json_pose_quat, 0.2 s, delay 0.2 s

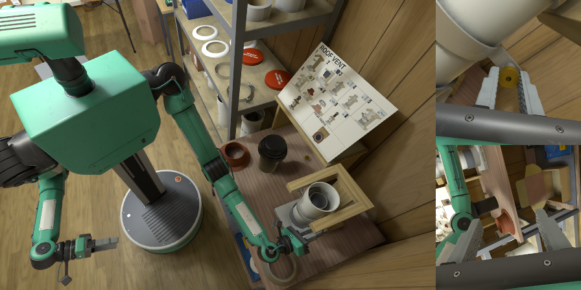R 287 -220 922, 38 81 -44, -22 -38 -90, 68. L 757 390 912, 35 94 -1, 69 -25 67, 25. Base. Camera 665 -17 1813, -43 35 -83, 65 76 -1
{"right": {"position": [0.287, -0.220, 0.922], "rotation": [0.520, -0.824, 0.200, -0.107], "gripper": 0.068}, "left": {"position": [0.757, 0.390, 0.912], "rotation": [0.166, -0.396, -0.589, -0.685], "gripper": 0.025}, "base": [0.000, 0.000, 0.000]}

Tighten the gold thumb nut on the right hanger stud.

{"right": {"rotation": [0.520, -0.824, 0.199, -0.107]}, "left": {"position": [0.758, 0.392, 0.912], "rotation": [0.452, -0.610, -0.357, -0.544], "gripper": 0.012}}
